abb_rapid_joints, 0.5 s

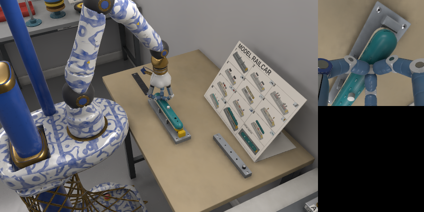R joints -3 17 4 130 -2 33 8, 398 39 71, 1 0 -100, 100 -1 1, 7, tips 0 -11 131, 10 6 131, -10 6 131. Torso joints 581. Base. Camera -10 -893 950, 29 68 -67, 91 -42 -3
MoveAbsJ [-3.2,16.8,3.6,130.0,-1.7,33.0,8.4], vmax, fine, tool0;
g_MoveTo 6.8;
Set_thumb [0.0,-11.0,130.8];
Set_index [10.1,6.0,131.0];
Set_middle [-10.1,5.5,131.3];
Set_torso [580.8];
Set_base [0.0,0.0,0.0];

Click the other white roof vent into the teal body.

MoveAbsJ [-3.2,16.5,3.6,130.1,-1.7,33.2,8.4], vmax, fine, tool0;
g_MoveTo 9.7;
Set_thumb [0.0,-12.0,131.2];
Set_index [11.7,7.0,131.5];
Set_middle [-11.8,6.5,131.8];
Set_base [0.0,-0.2,0.0];
